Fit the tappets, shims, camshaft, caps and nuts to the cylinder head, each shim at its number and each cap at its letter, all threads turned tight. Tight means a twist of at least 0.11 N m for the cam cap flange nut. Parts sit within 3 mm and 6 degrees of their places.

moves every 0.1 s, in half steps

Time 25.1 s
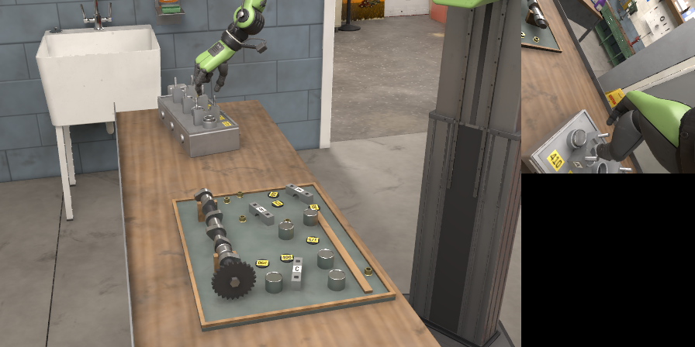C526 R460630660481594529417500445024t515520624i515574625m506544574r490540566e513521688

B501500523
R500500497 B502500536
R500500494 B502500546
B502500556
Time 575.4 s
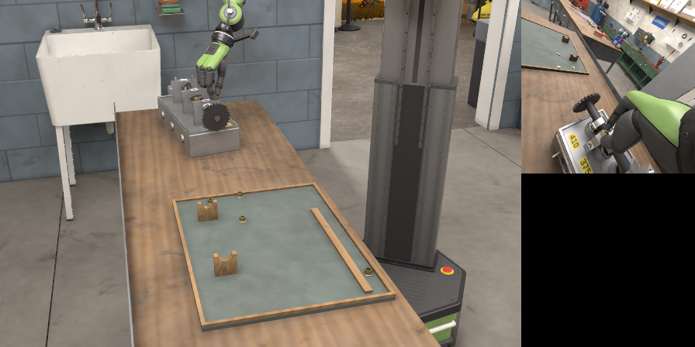C526 R463635669499600499440498420002t514535624i516558625m507545569r489542562e487528731

Rt502495500i499504500
Rt498497499i502503499
Rt493499500i507501500
Rt489503500i510497500
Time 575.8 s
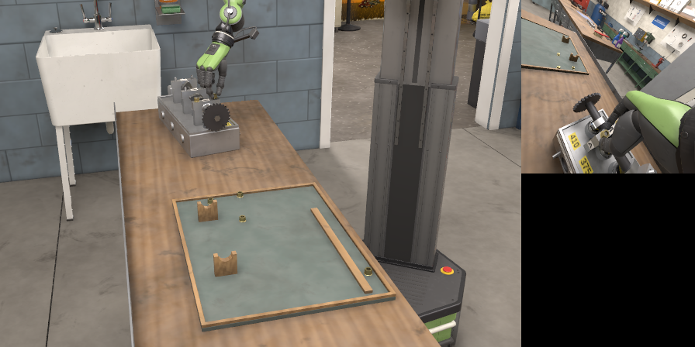C526 R464635669499600499440498420008t514530624i518562625m507545569r489542562e487528731

Rt489506500i510495500
Rt494507500i505493500
Rt501508499i499493499
Rt507509499i496491498
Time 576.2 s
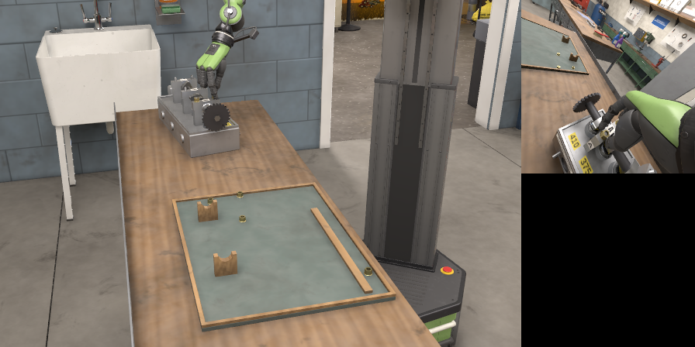C526 R463635669499600499439498420000t504536624i527556626m507545569r489542562e487528731

Rt507508499i495491498
Rt508505499i497495498
Ri497495498
Ri497495497
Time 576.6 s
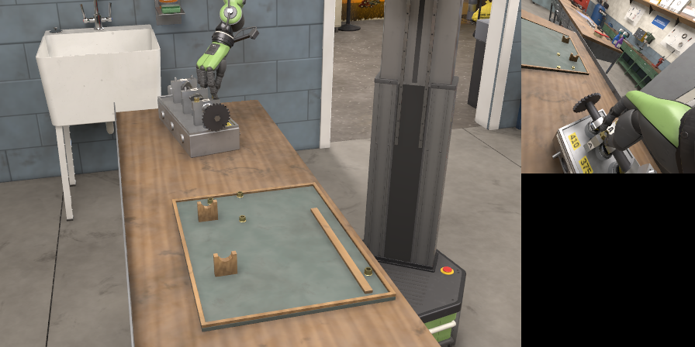C526 R464635669499600499440498420000t506538624i524554626m507545569r489542562e487528731

Rt508505498i496495497
Rt509505498i496494497
Ri496494497
Rt508507497i496493497
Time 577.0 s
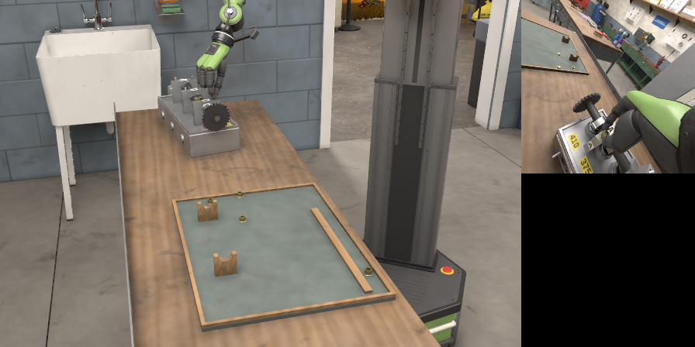C526 R463635669499600499440498420001t511536624i519557626m507545569r489542562e487528731

Rt508508497
hold
Rt503498500i500501500
Rt501495500i499504500
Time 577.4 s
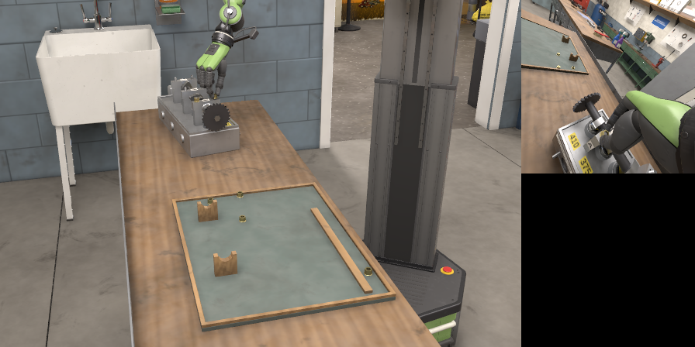C526 R463635669499600499440498420002t516535624i516558625m507545569r489542562e487528731

Rt499495500i500504500
Rt495497500i505502500
Rt490502500i509498500
Rt488505500i511495500
